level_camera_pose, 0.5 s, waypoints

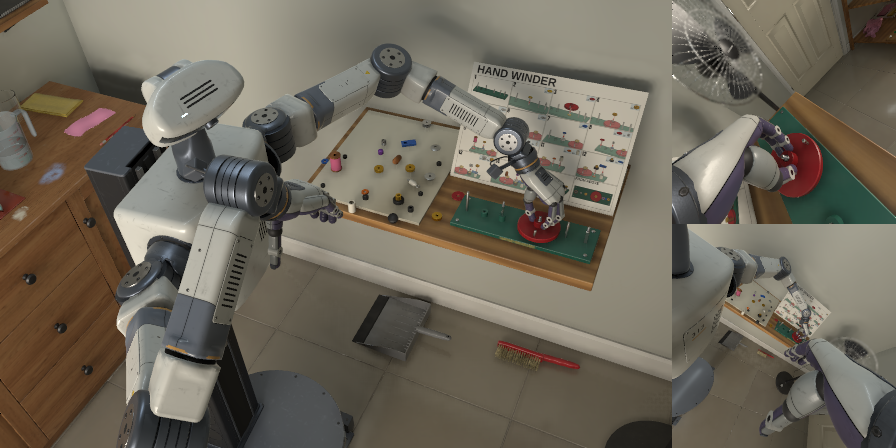R -127 729 722, -1 100 0, 53 0 85, 96, tips 15 -12 123, 21 106 124, 4 106 125, -13 107 122, -28 104 102. L 386 1141 1135, 1 100 -1, -76 1 65, 18, tips 16 -29 124, 24 -62 126, 6 -62 125, -10 -43 56, -22 -42 51. Base. Camera 1186, -6 70 71, 100 9 0
R468682431499600500553500585096t500500500i500500500m500500500r500500500l500500500 L596785534501600499424501565018t500500500i500500500m500500500r500500500l500500500 B500500500

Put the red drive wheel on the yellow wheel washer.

L596785534501600499424501565036t500508500i500489500m500492500r500502505l500501504
